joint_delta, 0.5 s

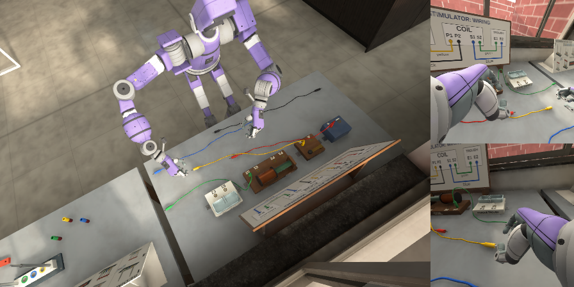R joints 135 78 -136 82 -15 25 149, 537 -405 48, 10 61 -78, 99 -16 0, 14, tips 17 26 106, 17 67 108, 6 44 74, -10 41 66. L joints 80 13 -37 100 44 -74 59, 578 -86 183, -8 -67 -74, -99 12 0, 14, tips 17 -27 107, 18 -67 108, 6 -44 74, -10 -40 66. Torso joints 358. Base. Camera 1053 -364 1158, -45 12 -88, 46 88 -12

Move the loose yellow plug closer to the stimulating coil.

R445431504530450401514499t500501500i500499500m500500500r500500500 L504500501502501496502500t500500500i500500500m500500500r500500499 T497 B500500500
